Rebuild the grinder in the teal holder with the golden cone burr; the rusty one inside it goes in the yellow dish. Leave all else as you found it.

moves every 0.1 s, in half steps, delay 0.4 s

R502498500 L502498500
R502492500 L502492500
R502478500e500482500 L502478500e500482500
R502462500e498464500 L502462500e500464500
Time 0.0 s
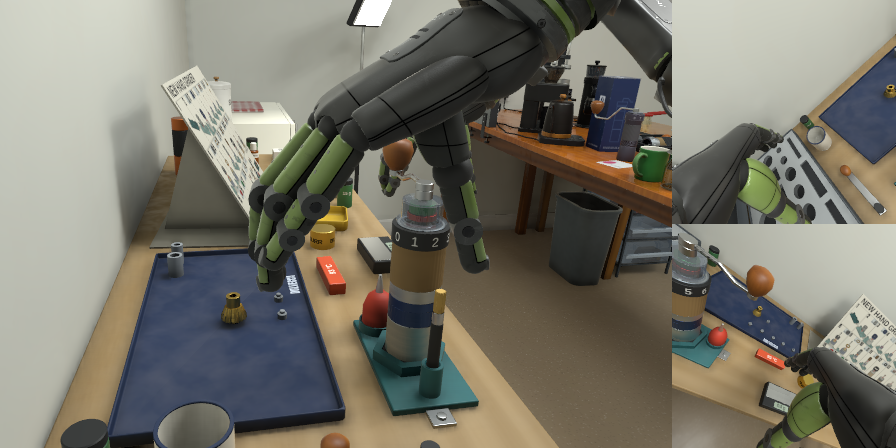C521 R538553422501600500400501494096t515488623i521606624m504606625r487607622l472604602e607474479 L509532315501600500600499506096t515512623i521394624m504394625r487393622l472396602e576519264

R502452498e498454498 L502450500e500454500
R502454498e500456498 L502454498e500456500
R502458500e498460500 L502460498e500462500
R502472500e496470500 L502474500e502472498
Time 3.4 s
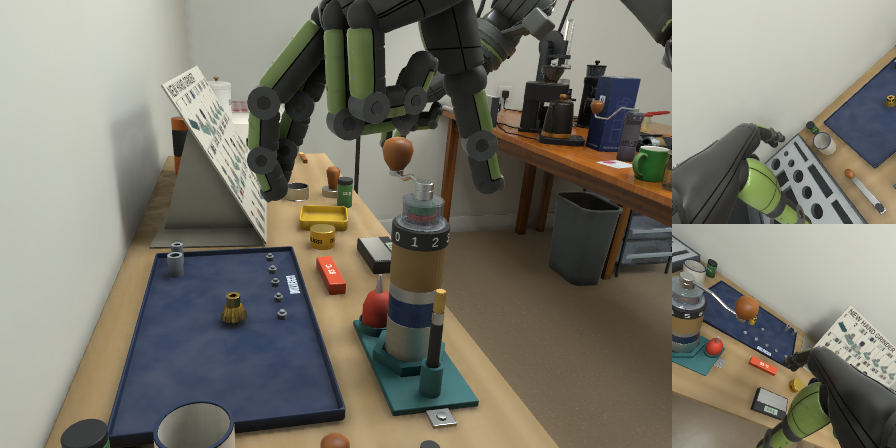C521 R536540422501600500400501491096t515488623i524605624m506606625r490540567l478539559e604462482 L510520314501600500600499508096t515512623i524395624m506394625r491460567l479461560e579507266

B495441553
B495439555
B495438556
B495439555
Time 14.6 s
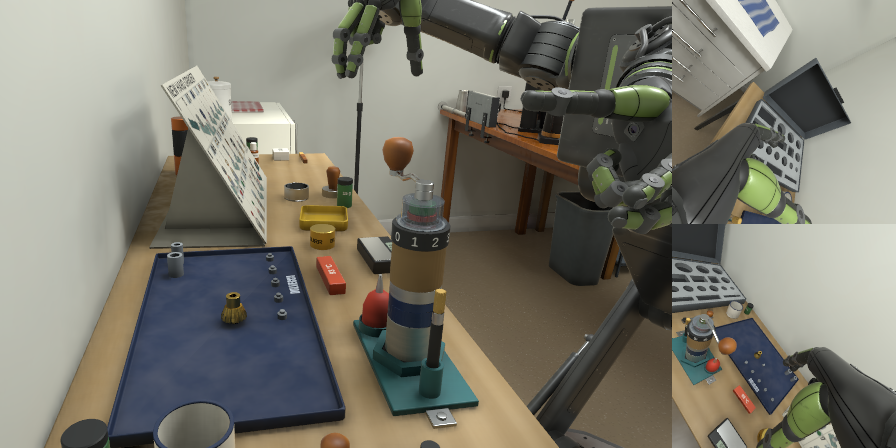C521 R519512424500600500417500444096t515488623i524605624m506606625r490540567l478539559e528484512 L549521339406514468465462586096t515512623i524395624m506394625r491460567l479461560e623470327

L512506499484506479500e502492504
L510504499489504487500e500496504
L508500499493502493500e500496502
L506500499498502496500e502500500
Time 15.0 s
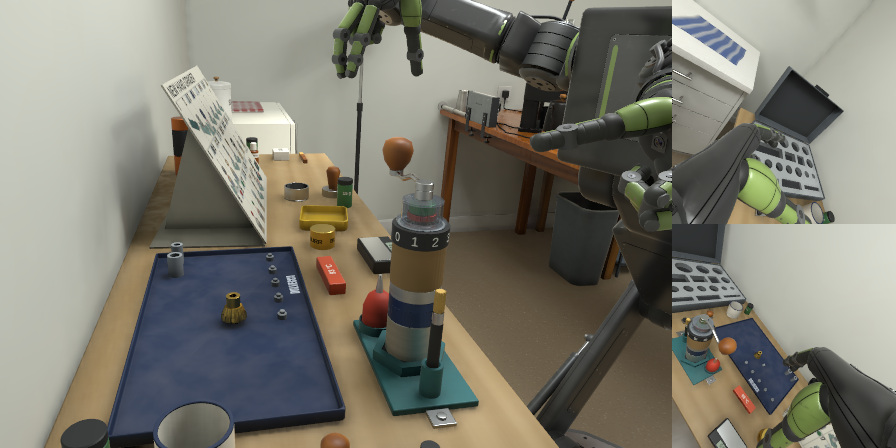C521 R519512424500600500417500444096t515488623i524605624m506606625r490540567l478539559e528484512 L552524339409531474469490595096t515512623i524395624m506394625r491460567l479461560e624467328

hold
L502498500500500500500
hold
hold
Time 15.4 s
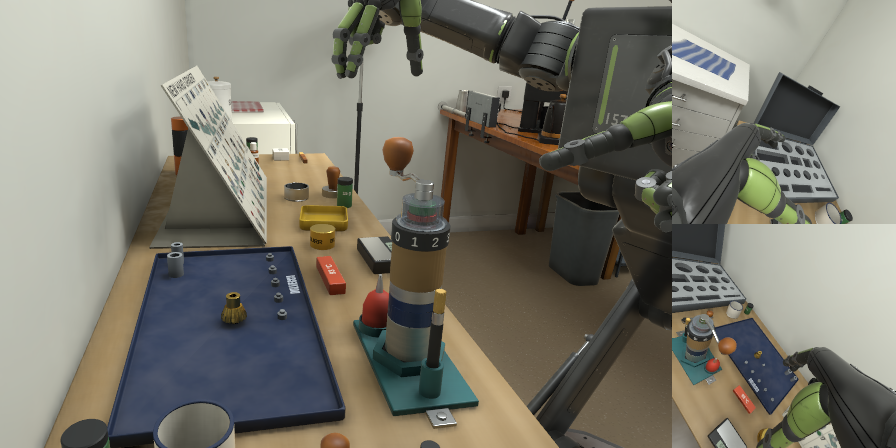C521 R519512424500600500417500444096t515488623i524605624m506606625r490540567l478539559e528484512 L554526339411537474471500596096t515512623i524395624m506394625r491460567l479461560e625467328

hold
hold
L504496502
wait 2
R502498500t500501500i500499500m500499500 Lt500499500i500501500m500501500
R503498492500502500500t500512501i500485501m500488500 L501502508t500488501i500515501m500512500
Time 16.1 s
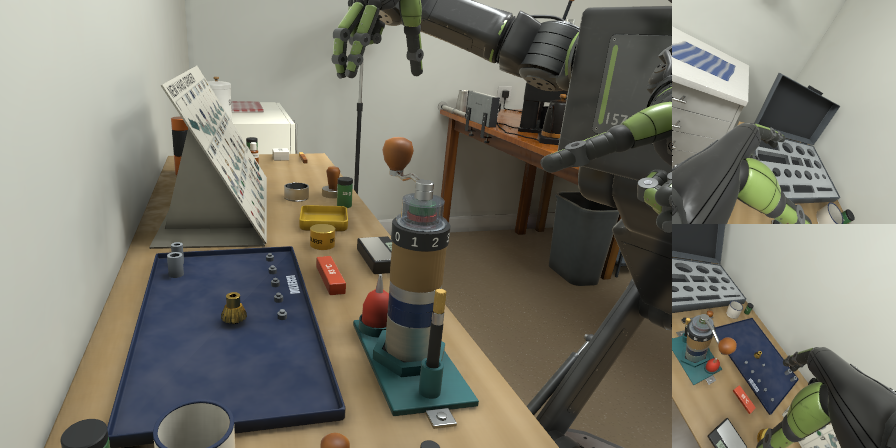C521 R519512424500600500417500444096t515488623i524605624m506606625r490540567l478539559e528484512 L554526339411538474472500596096t515512623i524395624m506394625r491460567l479461560e625467328

R504500480500506500500i500485501 L500506516i500515501
R506502463500510500500t500513501i500488500m500488500 L499510526t500486501i500512500m500512500
R507502449500514500500t500510500i500489500m500488500 L497514534t500490500m500511500
R509502431500518500500t500511500i500488500m500488500 L496520547t500494500i500504500m500505500
R512504416500522500500t500512500i500490500m500488500 L493524555t500496500m500504500
